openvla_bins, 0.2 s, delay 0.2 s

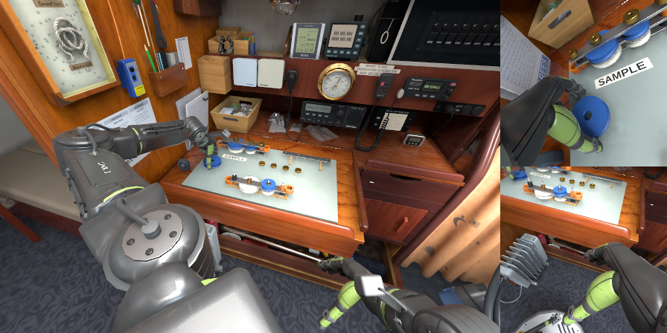R 155 262 420, -51 64 57, 29 -50 82, 96, tips 15 -12 123, 21 106 124, 4 106 125, -13 107 122, -28 104 102. L -161 -32 840, 0 78 62, -5 62 -78, 86, tips 15 4 124, 24 -97 125, 6 -97 126, -10 -40 66, -21 -39 60. Base. Head 59 38. Camera 530, 0 -78 -62

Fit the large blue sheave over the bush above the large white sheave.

128 128 128 128 128 128 255 128 128 128 128 128 128 128 128 128 128 128 128 128 128 128 128 128 128 128 128 128 207 128 125 128 128 133 128 128 131 128 128 128 128 128 128 128 128 128 128 128 128
